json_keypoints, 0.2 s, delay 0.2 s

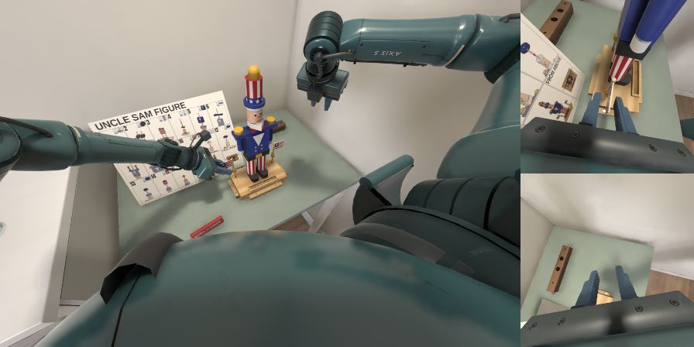R 433 -425 299, 23 -47 -85, -90 -45 1, 31. L 502 -123 98, -1 -71 -71, -100 2 -1, 25. Base. Head -29 52. Camera 96 -36 574, 54 -30 -78, -48 -88 0
{"right": {"points": [405.4, -367.8, 401.5, 455.3, -413.4, 299.1, 410.0, -435.9, 299.6]}, "left": {"points": [503.6, -38.1, 183.2, 480.2, -122.5, 98.2, 524.7, -123.4, 98.6]}, "base": [0.0, 0.0, 0.000], "head": [-0.500, 0.901]}

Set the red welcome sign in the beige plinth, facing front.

{"right": {"points": [378.9, -335.9, 431.1, 433.6, -345.2, 320.6, 394.3, -389.9, 320.9]}, "left": {"points": [481.9, 14.1, 173.2, 476.2, -73.9, 88.9, 520.0, -65.7, 89.1]}, "base": [-0.1, -0.2, 0.000]}
